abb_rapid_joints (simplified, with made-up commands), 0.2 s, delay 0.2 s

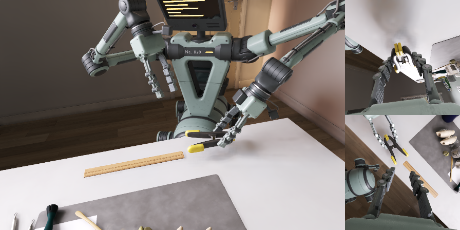R joints 92 28 -54 97 -87 102 -173, 544 -19 210, 19 37 -91, 89 -45 0, 44. L joints -41 128 37 111 138 -42 136, 540 152 57, 19 -54 -82, 94 33 1, 55. Torso joints 181. Camera 1100 192 476, -81 -29 -52, -29 95 -7
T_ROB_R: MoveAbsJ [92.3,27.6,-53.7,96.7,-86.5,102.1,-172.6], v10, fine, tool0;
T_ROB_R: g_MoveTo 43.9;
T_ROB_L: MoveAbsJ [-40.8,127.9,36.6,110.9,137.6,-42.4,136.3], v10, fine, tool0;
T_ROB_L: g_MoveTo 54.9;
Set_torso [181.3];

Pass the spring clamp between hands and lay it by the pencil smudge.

T_ROB_R: MoveAbsJ [92.3,27.6,-53.7,96.6,-86.6,102.1,-172.7], v10, fine, tool0;
T_ROB_L: MoveAbsJ [-37.6,130.3,29.0,116.4,132.2,-31.3,148.7], v200, fine, tool0;
T_ROB_L: g_MoveTo 42.3;
